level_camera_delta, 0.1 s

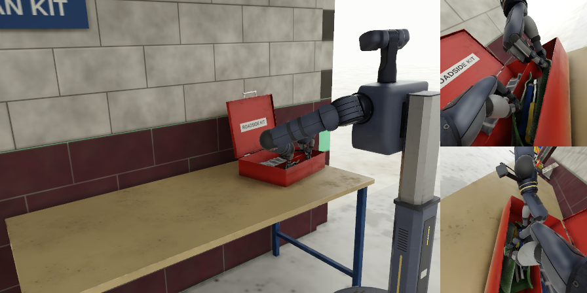R 473 583 1932, 5 99 -9, -86 -1 -51, 0, tips 15 41 125, 22 55 126, 7 45 63, -10 43 56, -22 42 51. L 359 615 1912, 6 91 42, -12 42 -90, 0, tips 16 -40 126, 18 -54 126, 7 -45 63, -10 -43 56, -22 -42 51. Base. Camera 697, -1 25 97, 100 4 0

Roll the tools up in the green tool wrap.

R501500499500500500501t501519492i498481492m500500500r500500500l500500500 L502496497499500500500t501477491i502523490m500500500r500500500l500500500 B500500500
